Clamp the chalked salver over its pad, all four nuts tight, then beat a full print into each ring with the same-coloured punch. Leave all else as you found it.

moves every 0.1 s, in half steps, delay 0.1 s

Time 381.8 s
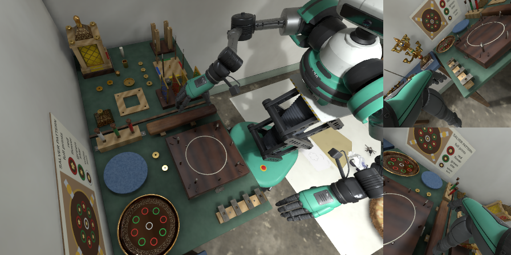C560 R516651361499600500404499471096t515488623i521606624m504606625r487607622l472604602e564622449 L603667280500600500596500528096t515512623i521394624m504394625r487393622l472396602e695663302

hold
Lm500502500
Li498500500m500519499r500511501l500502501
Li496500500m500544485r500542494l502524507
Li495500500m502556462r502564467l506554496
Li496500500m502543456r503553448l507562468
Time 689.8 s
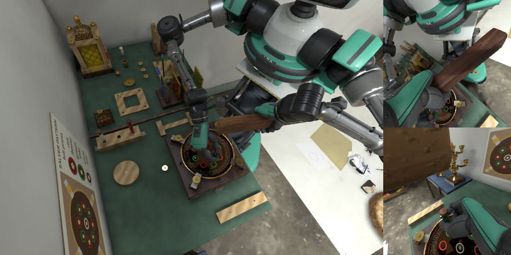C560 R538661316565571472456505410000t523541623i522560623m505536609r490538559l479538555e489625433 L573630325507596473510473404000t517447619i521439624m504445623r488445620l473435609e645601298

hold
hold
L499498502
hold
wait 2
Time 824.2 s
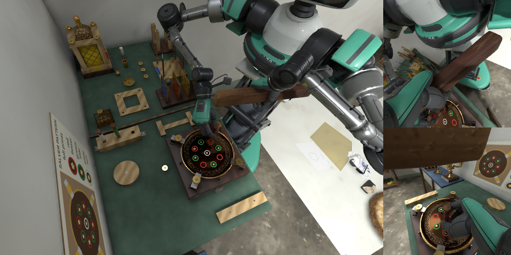C560 R538664341550581471456495410000t520543622i523563624m505545612r490538559l479538555e488625456 L574631351507596472508472404000t517447619i521438624m504445623r488445620l472435609e636601297

R501504503
R500504500
R500504500
R500504500
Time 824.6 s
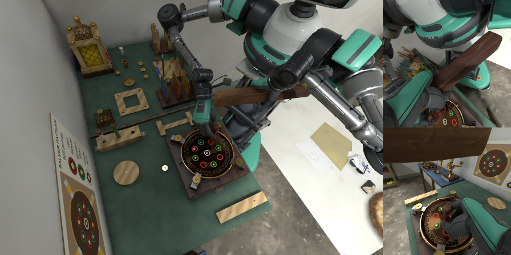C560 R538665341550581471456495410000t520543622i523563624m505545612r490538559l479538555e488625456 L574631351507596472508472404000t517447619i521438624m504445623r488445620l472435609e636601297

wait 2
R499504502500500500500 L500496485
L500496468501498498500
L501496458
L502496461501498498500
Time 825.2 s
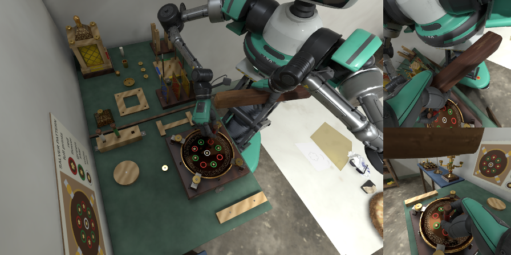C560 R538665342550581470456494410000t520543622i523563624m505545612r490538559l479538555e488625456 L574631348508596472509472405000t517447619i521438624m504445623r488445620l472435609e638601297

L501496477
L500520494
L500642513498500499500e522548505
L505728523e530578512
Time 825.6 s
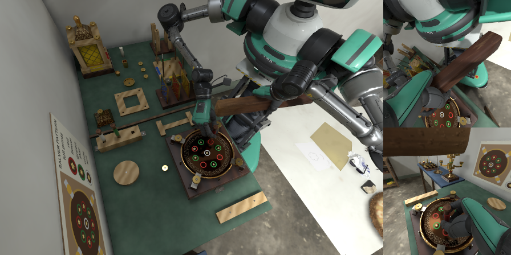C560 R538665341550581470456494410000t520543622i523563624m505545612r490538559l479538555e488625456 L574632342509596472509472405000t517447619i521438624m504445623r488445620l472435609e640602297

L506564508e510520503
L496330486e477440493
R499502502 L494294486e473426492
L501404498502502501500l500502500e486464498
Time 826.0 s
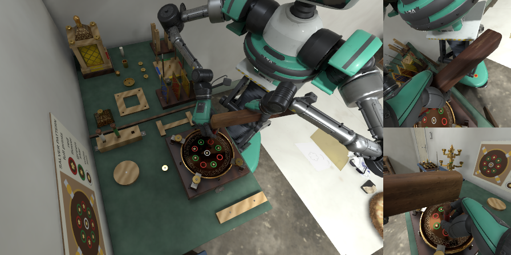C560 R538665341550581470456494410000t520543622i523563624m505545612r490538559l479538555e488625456 L575642343509595472509471405000t517447619i521438624m504445623r488445620l472435609e642605298

R502502501
hold
Ll501503499
R500504500
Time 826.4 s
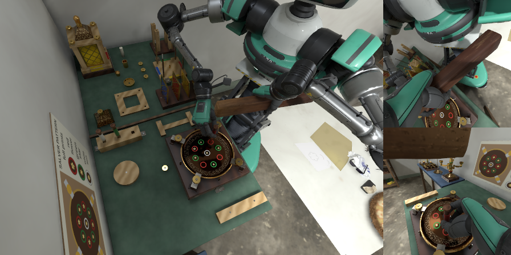C560 R538665341550581470456494410000t520543622i523563624m505545612r490538559l479538555e488626456 L575631342509596472509471405000t517447619i521438624m504445623r488445620l472435609e640601297

L499494502
R499502502
Ll500501500
hold
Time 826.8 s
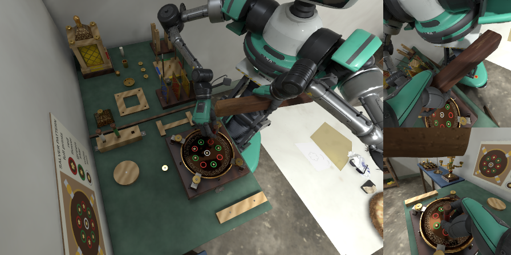C560 R538665342550581470456494410000t520543622i523563624m505545612r490538559l479538555e488626456 L575630342509596472509471405000t517447619i521438624m504445623r488445620l473436609e640601297

hold
hold
L500642513500498500500
L505740523e534588513
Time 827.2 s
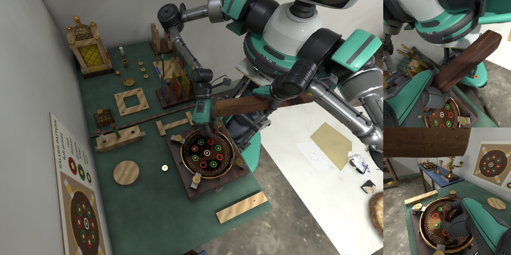C560 R538665341550581470456494410000t520543622i523563624m505545612r490538559l479538555e488626456 L574630342509596472509471405000t517447619i521438624m504445623r488445620l473435609e640601297

L508580509e515528505
L497330489e477434493
L495296517e457424491
L501406555e455466496
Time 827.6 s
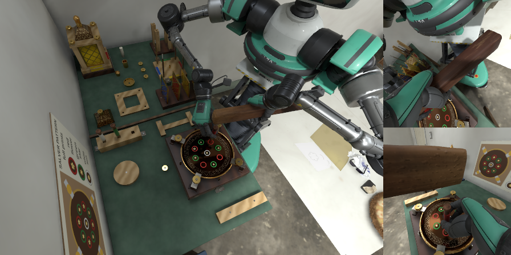C560 R538665341550581470456495410000t520543622i523563624m505545612r490538559l479538555e488625456 L574635343508596472510471405000t517447619i521438624m504445623r488445620l472435609e642605298

L502486547501502498500e471492499
L501498517
hold
hold
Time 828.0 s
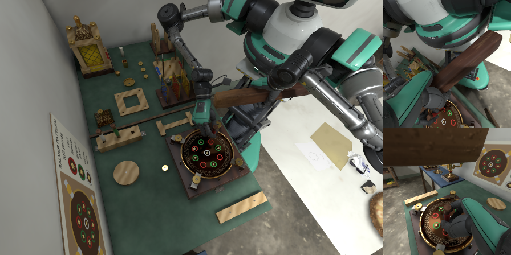C560 R538665341550581470456494410000t520543622i523563624m505545612r490538559l479538555e488625456 L575630350509596472509471405000t517447619i521438624m504445623r488445620l472435609e636601297

R503492499 L504496493
R506482494 L510496482
R519480468 L520498462501498503500
R531488443502500501500 L527498448501498504500
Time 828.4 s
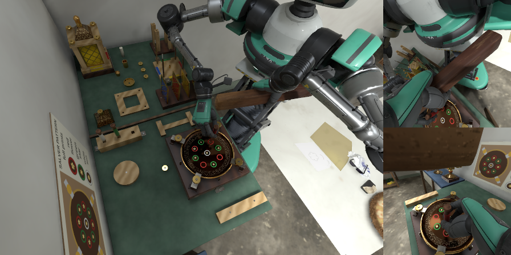C560 R538663341550581471456495410000t520543622i523563624m505545613r490538559l479538555e488625455 L576630348509596472509471405000t517447619i521438624m504445623r488445620l472435609e638601297

R540494427 L534498439501500504500
R539496429501500503500 L534498439
R526502450501500503500 L525498455499500502500
R515506473e507502464 L515498473
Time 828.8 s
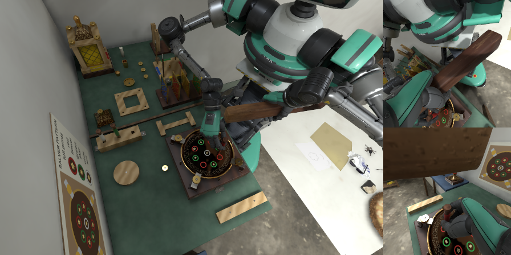C560 R546662327550582472456496410000t520543622i523563624m505545613r490538559l479538555e490629439 L582631336507596473510472404000t517447619i521438624m504445623r488445620l472435609e651601299

R505504491 L506496489
R501500498
hold
hold
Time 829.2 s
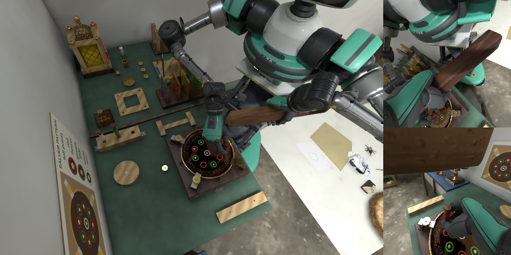C560 R547663324549582472456496410000t520543622i523563624m505545613r490538559l479538555e491630434 L583631333507596472510471405000t517447619i521438624m504445623r488445620l472435609e654601300

hold
R499500502
R497502501
R497504501
R500504500
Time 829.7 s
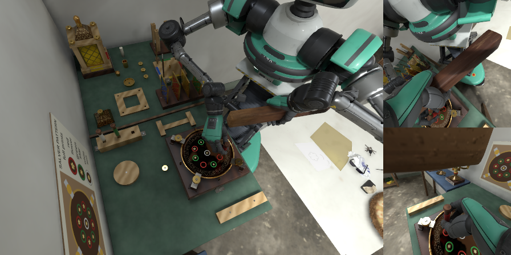C560 R547664324549582472456496410000t520543622i523563624m505545613r490538559l479538555e491630435 L583631333507596472510471405000t517447619i521438624m504445623r488445620l472435609e654601300

R502504501
R502504501
hold
R499504502
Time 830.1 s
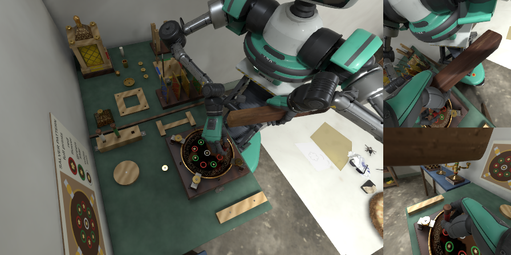C560 R547665324549582472456496410000t520543622i523563624m505545613r490538559l479538555e491630435 L583631333507596472510471405000t517447619i521438624m504445623r488445620l472435609e654601300

hold
hold
Ll502502500
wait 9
R502506501
hold
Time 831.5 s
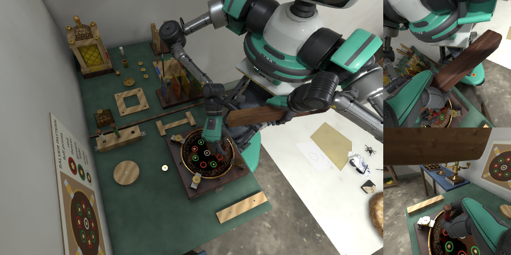C560 R547665324549582472456495410000t520543622i523563624m505545613r490538559l479538555e491631435 L583631333507596472510471405000t517447619i521438624m504445623r488445620l473435609e654601300

hold
R499504502
hold
hold
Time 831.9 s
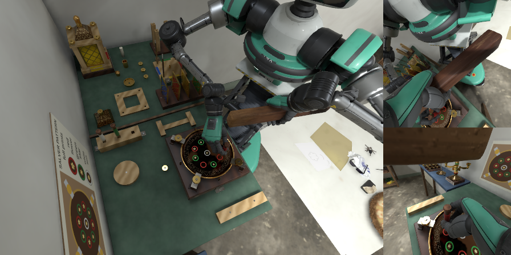C560 R547665324549582472456495410000t520543622i523563624m505545612r490538559l479538555e491631435 L583631333507596472510471405000t517447619i521438624m504445623r488445620l473435609e654601300

hold
L500498485
L499496470501500503500
R500506500 L498496460t502485492l500502500
L499496462501502503500
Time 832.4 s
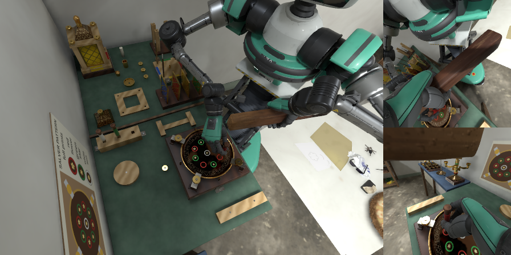C560 R547665324549582472456495410000t520543622i523563624m505545612r490538559l479538555e491631435 L583631330506596472510472405000t517447619i521438624m504445623r488445620l473435609e655601300

L499498477
L500520494
L501642511498498499500e528530511
R499504502 L506728521e532552517
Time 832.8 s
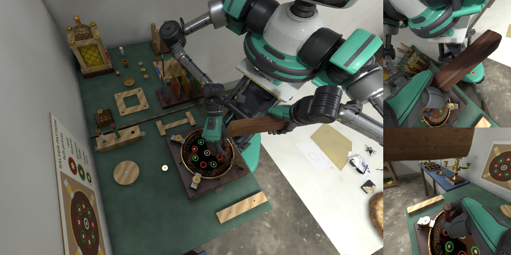C560 R547665324549582472456495410000t520543622i523563624m505545612r490538559l479538555e491631435 L583634326505596472510472405000t517447619i521438624m504445623r488445620l472435609e657602301

L506564508e511514506
R500506500 L498330487501502503500e478458489
R499504502 L494294486e471446487
L498406499
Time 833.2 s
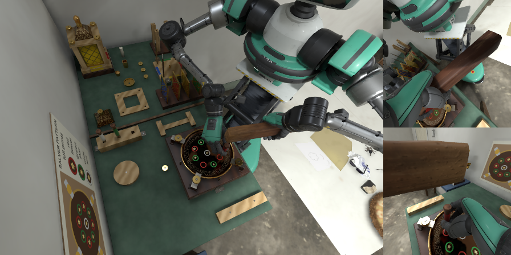C560 R547665324549582472456495410000t520544622i523563624m505545612r490538559l479538555e491631435 L583635325505596472510472405000t517447619i521438624m504445623r488445620l473435609e659604301

L500484500
hold
R502506501 L502520501
L502642513
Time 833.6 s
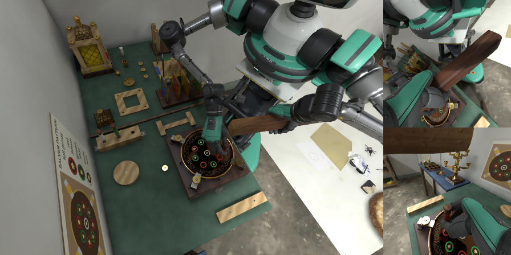C560 R547665324549582472456495410000t520544622i523563624m505545613r490538559l479538555e491631435 L583631325506596472510472405000t517447619i521438624m504445623r488445620l473435609e657601300

L505728523
R500504500 L504564508e511514506
L496330486e478452489
L493294483
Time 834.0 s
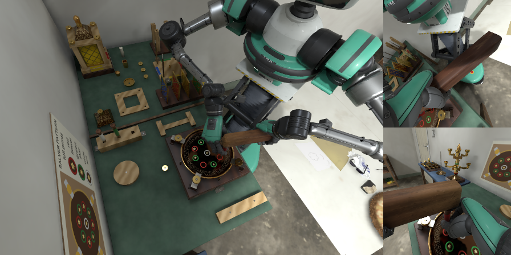C560 R547665324549582472456495410000t520544622i523563624m505545612r490538559l479538555e491631435 L583650327506596472510472405000t517447619i521438624m504445623r488445620l473435609e660608302

L499404497
hold
R501506498
hold
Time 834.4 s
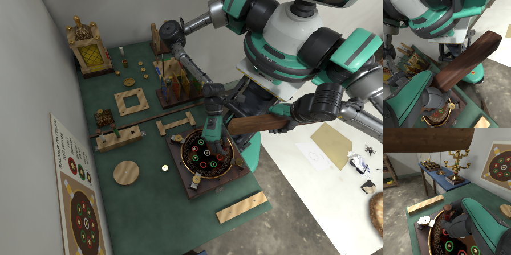C560 R547665324550582472456495410000t520544622i523563624m505545613r490538559l479538555e491631435 L583631325506596472510472405000t517447619i521438624m504445623r488445620l473435609e657601300

hold
R499504502 L502642513
L505740523
L510578509e517516507
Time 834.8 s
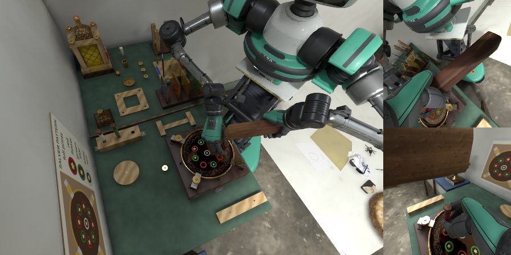C560 R547665324550582472456495410000t520544622i523563624m505545613r490538559l479538555e491630435 L583648327506596472510472405000t517447619i521438624m504445623r488445620l473435609e658604301

L497328484e481452488
L494294486
L498406499
hold
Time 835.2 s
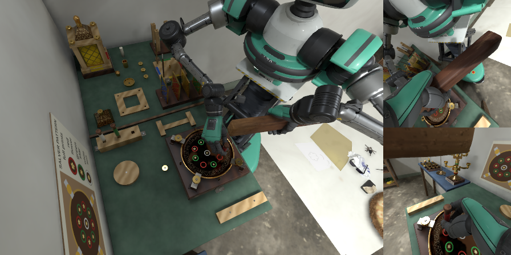C560 R547665324549582472456495410000t520544622i523563624m505545613r490538559l479538555e491631435 L583631326505596472510472405000t517447619i521438624m504445623r488445620l473435609e657601301

hold
R502506501
hold
R499504502 L499574508
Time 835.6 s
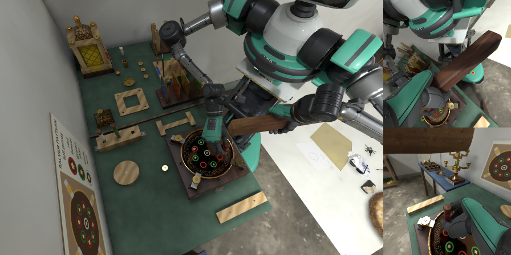C560 R547665324549582472456495410000t520544622i523563624m505545612r490538559l479538555e491631435 L583631325506596472510472405000t517447619i521438624m504445623r488445620l473435609e656601300

L503714518
L508670515
L504430495e495478496
L493286483e471438485
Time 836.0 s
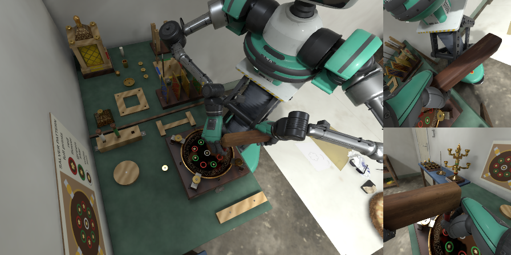C560 R547665324549582472456495410000t521544622i523563624m505545612r490538559l479538555e491631435 L584656328506596473509472404000t517447619i521438624m504445623r488445620l473436609e660609302

L495346494
hold
L503496499
R503506499
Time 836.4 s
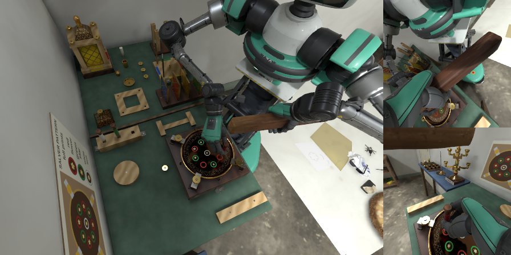C560 R547665324550582472456495410000t520544622i523563624m505545613r490538559l479538555e491631435 L583631326506596472510472405000t517447619i521438624m504445623r488445620l473436609e656601300

hold
R501504503
L500574506
R499504502 L503714518
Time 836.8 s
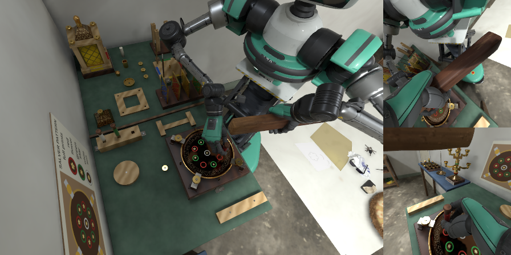C560 R547665324549582472456495410000t520544622i523563624m505545613r490538559l479538555e491631435 L583631325505596472510471405000t517447619i521438624m504445623r488445620l473436609e657601300

L508670515
L501430496e493480496
L493286483e473442485
L496348492
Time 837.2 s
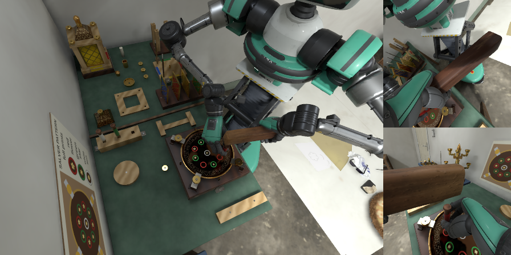C560 R547665324549582472456495410000t520544622i523564624m505545613r490538559l479538555e491631435 L583641326505596472510472405000t517447619i521438624m504445623r488445620l473436609e660606302

L500456500
hold
hold
R500506500
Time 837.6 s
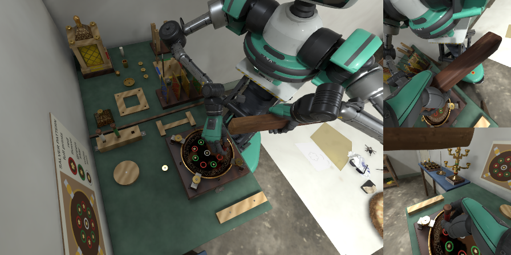C560 R547665324549582472456495410000t520544622i523564624m505545613r490538559l479538555e491631435 L583631325506596472510472405000t517447619i521438624m504445623r488445620l473436609e656601300

L499520504
R501504503 L502642513
L508730521
L506564506e513512506
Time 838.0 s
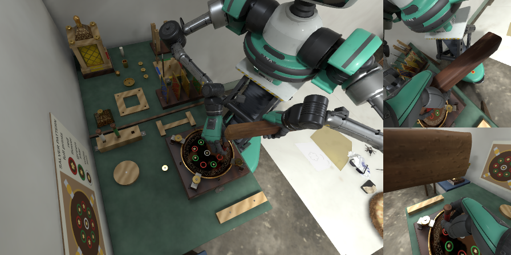C560 R547665325549582472456495410000t520544622i523564624m505545613r490538559l479538555e491631435 L582641326506596472510471405000t517447619i521438624m504445623r488445620l473436609e658604301

R500506500 L496330486e476452488
L492292485
R499504504 L499406497
L501486498
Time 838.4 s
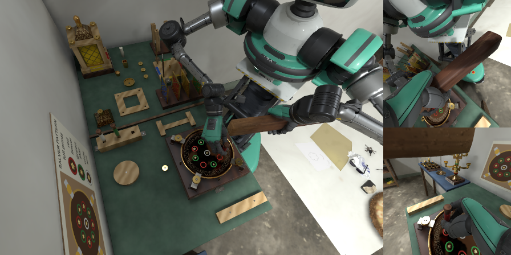C560 R547665324550582472456495410000t521544622i523564624m505545613r490538559l479538555e491631435 L583631326505596472510472405000t517447619i521438624m504445623r488445620l473435609e657602301

L501498496
R501506498
hold
R499504502 L499574508
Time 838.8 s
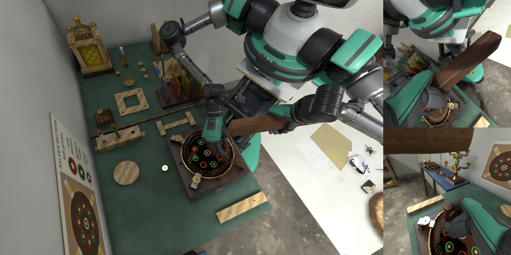C560 R547665324549582472456495410000t521544622i523564624m505545613r490538559l479538555e491631435 L583631325506596472510472405000t517447619i521438624m504445623r488445620l473435609e656601300

L502714520
L507668517
L504430495e493478496
L493286481e471438485
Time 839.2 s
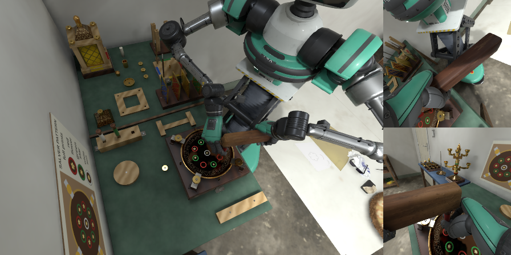C560 R547665324550582472456495410000t521544622i523564624m505545613r490538559l479538555e491631435 L584658328507596473509472404000t517447619i521438624m504445623r488445620l473436609e660609302

L496348492
L500454500
R502506501 L503496499
hold
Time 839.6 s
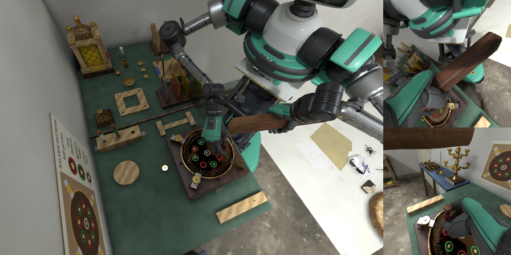C560 R547665324550582472456495410000t521544622i523564624m505545613r490538559l479538555e491631435 L583631325506596472510472405000t517447619i521438624m504445623r488445620l473436609e657601300

L500576506
L502714520
L507670517
L503430497e495478496
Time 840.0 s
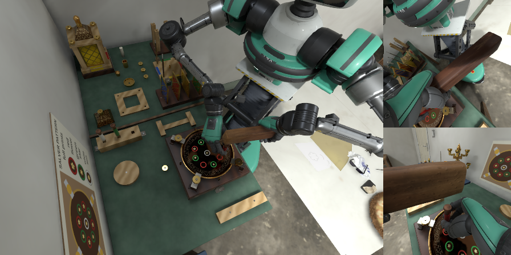C560 R547665324549582472456495410000t521544622i523564624m505545613r490538559l479538555e491631435 L583649327506596472510472405000t517447619i521438624m504445623r488445620l473436609e659606302

R499504502 L493286481e471442485
R499504504 L496346492e478460489
hold
hold
